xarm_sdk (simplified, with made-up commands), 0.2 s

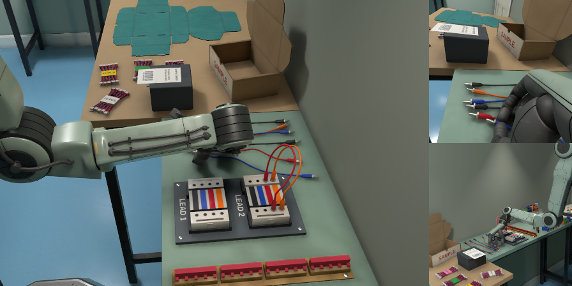R 457 199 0, -37 19 -91, 46 89 0, 0, tips 22 44 128, 25 66 131, 8 54 77, -13 51 68. Base. Camera 416 -525 633, 8 77 -64, 100 -9 1
arm.set_servo_cartesian([456.5, 198.8, 0.2, -179.9, -24.6, 152.8])
arm.set_gripper_position(0)
arm.move_thumb(21.9, 44.3, 128.5)
arm.move_index(24.7, 65.5, 131.0)
arm.move_middle(8.1, 53.6, 76.7)
arm.move_ring(-13.5, 50.9, 68.2)
base.move(0.0, 0.0, 0.0)

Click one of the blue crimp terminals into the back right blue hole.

arm.set_servo_cartesian([456.5, 198.8, 5.1, -179.9, -24.7, 152.8])
arm.move_thumb(22.4, 49.8, 125.5)
arm.move_index(25.9, 59.5, 127.6)
arm.move_middle(8.1, 53.6, 76.6)
arm.move_ring(-13.4, 50.9, 68.0)
base.move(-0.2, 0.0, 0.0)
